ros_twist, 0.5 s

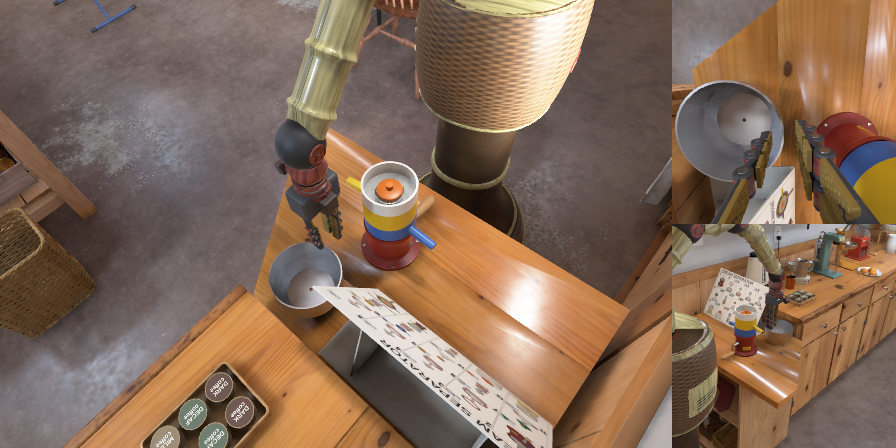R -127 -676 140, 1 1 -100, 22 97 1, 30. Base. Camera 209 -1047 921, -35 43 -83, 87 49 -11

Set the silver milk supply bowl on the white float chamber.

twist: {linear: {x: 0.000, y: 0.001, z: -0.010}, angular: {x: 0.00, y: 0.00, z: 0.00}}
gripper: {position: 0.030}
cmd_vel: {linear: {x: 0.000, y: 0.000}, angular: {z: 0.000}}
